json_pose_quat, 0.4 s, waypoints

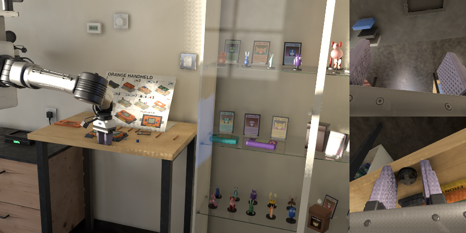R 327 -416 15, 0 0 -100, 0 100 0, 35. L 413 443 262, 0 0 -100, 0 -100 0, 94. Base. Camera -739 -1544 527, 79 56 -25, 58 -81 3
{"right": {"position": [0.327, -0.416, 0.015], "rotation": [0.000, 0.002, -1.000, -0.002], "gripper": 0.035}, "left": {"position": [0.413, 0.443, 0.262], "rotation": [0.000, -1.000, 0.000, 0.000], "gripper": 0.094}, "base": [0.000, 0.000, 0.000]}

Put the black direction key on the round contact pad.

{"right": {"gripper": 0.020}, "left": {"position": [0.412, 0.443, 0.262]}}
